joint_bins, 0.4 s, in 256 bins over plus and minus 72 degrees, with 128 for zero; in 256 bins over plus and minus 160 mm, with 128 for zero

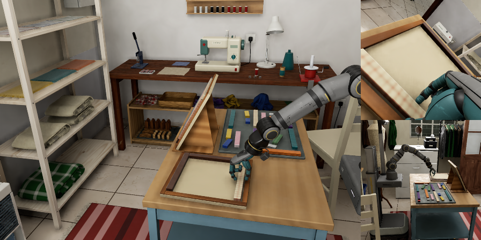R joints -23 36 -8 92 -12 26 31, 551 134 30, -13 1 -99, 99 -7 -13, 16, tips 13 20 104, 13 59 105, 6 37 58. Torso joints 468. Base. Camera 536 1145 702, 21 -89 -40, -98 -21 -3

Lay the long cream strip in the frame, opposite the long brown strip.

126 126 127 131 127 127 129 54 128 127 128 127 129 128 128 128 130 128 128 128 128
